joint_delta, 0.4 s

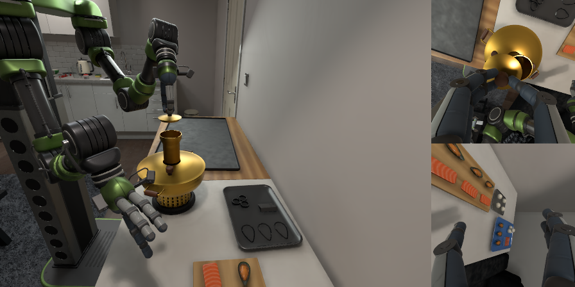R joints 39 18 111 4 -106 7, 554 -605 209, 67 -58 -46, 28 -39 88, 126, tips 0 -75 146, 12 74 147, -12 74 147. L joints -41 49 94 20 -107 161, 517 -205 349, -1 1 -100, 31 -95 -1, 14, tips 0 15 145, 12 -16 146, -12 -15 146. Torso joints 648. Camera 664 -884 547, 2 91 -42, 100 0 4

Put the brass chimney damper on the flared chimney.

R499500501500499500500i500500500m500500500 L476514422481570492486t500489496i500510496m500507497
